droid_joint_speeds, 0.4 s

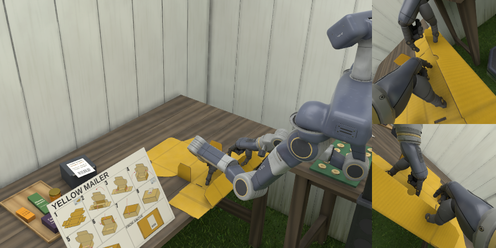R joints 23 -8 -36 100 -12 -37 8, 488 -94 861, 35 4 -94, 93 13 35, 35, tips 15 13 124, 15 81 125, 6 44 74, -10 40 66, -21 39 59. L joints -1 38 -20 49 49 -76 -80, 524 11 812, 1 -1 -100, 0 100 -1, 73, tips 15 14 122, 15 -105 124, 6 -44 74, -10 -40 66, -21 -39 60. Torso joints 649. Base. Camera -271 1228 1904, 54 -68 -50, -78 -62 0

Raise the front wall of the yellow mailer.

[-0.15, -0.37, 0.57, 0.36, 0.84, 0.00, -1.08, 0.69, -0.001, -0.004, -0.001, 0.000, 0.000, 0.000, 0.000, 0.000, 0.000, 0.000, 0.000, 0.000, 0.000, 0.000, 0.000, 0.00, 0.00, 0.00, 0.01, 0.00, 0.00, 0.00, 0.39, 0.000, 0.000, 0.000, 0.004, 0.000, -0.001, 0.000, 0.000, 0.000, 0.000, 0.000, 0.000, 0.000, 0.000, 0.000, 0.000, 0.000, 0.000, 0.000]
